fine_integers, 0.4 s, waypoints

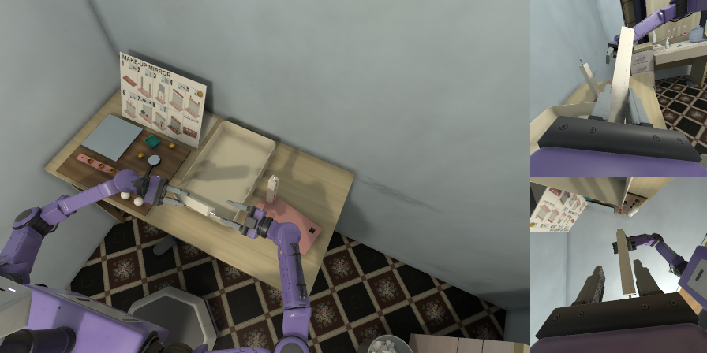R 514 -201 1014, 8 99 -12, -92 3 -39, 52. L 511 -38 995, 6 -100 -7, -90 -3 -43, 27. Base. Camera 236 -387 1935, 43 11 -89, 33 -94 4
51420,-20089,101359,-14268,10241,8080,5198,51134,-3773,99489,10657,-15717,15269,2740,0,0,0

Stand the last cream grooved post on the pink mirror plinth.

50836,-14938,99877,-14178,8299,8204,5198,50520,-4872,99987,9132,-15786,15811,0,-1,0,1
